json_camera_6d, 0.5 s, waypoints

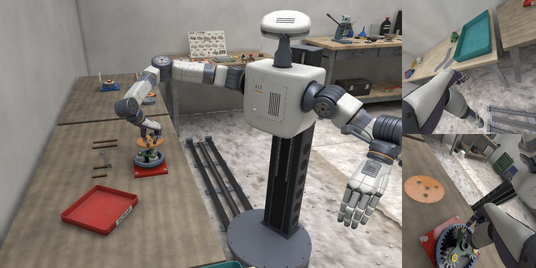R -217 39 1322, 0 90 44, 76 -28 58, 7, tips 15 30 124, 15 62 125, 6 44 74, -10 40 66, -22 39 59. L 395 193 784, 1 90 44, 72 -31 62, 96, tips 15 12 123, 21 -106 124, 4 -106 125, -13 -107 122, -28 -104 102. Base. Camera 705, -1 -90 -44
{"right": {"position": [-0.217, 0.039, 1.322], "rotation": [-0.645, -0.332, 0.688, 0.764, -0.284, 0.579], "gripper": 0.007, "thumb": [0.015, 0.030, 0.124], "index": [0.015, 0.062, 0.125], "middle": [0.006, 0.044, 0.074], "ring": [-0.010, 0.040, 0.066], "little": [-0.022, 0.039, 0.059]}, "left": {"position": [0.395, 0.193, 0.784], "rotation": [-0.690, -0.311, 0.654, 0.724, -0.305, 0.619], "gripper": 0.096, "thumb": [0.015, 0.012, 0.123], "index": [0.021, -0.106, 0.124], "middle": [0.004, -0.106, 0.125], "ring": [-0.013, -0.107, 0.122], "little": [-0.028, -0.104, 0.102]}, "base": [0.000, 0.000, 0.000]}

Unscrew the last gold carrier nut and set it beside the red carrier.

{"right": {"position": [-0.217, 0.040, 1.322], "rotation": [0.407, -0.399, 0.822, 0.914, 0.173, -0.368], "gripper": 0.008, "thumb": [0.015, 0.030, 0.124], "index": [0.015, 0.063, 0.125], "middle": [0.006, 0.044, 0.074], "ring": [-0.010, 0.040, 0.066], "little": [-0.021, 0.038, 0.059]}, "left": {"position": [0.395, 0.192, 0.784], "rotation": [-0.690, -0.310, 0.654, 0.724, -0.305, 0.619], "gripper": 0.096, "thumb": [0.015, 0.012, 0.123], "index": [0.021, -0.106, 0.124], "middle": [0.004, -0.106, 0.125], "ring": [-0.013, -0.107, 0.122], "little": [-0.028, -0.104, 0.102]}, "base": [0.000, 0.000, 0.000]}
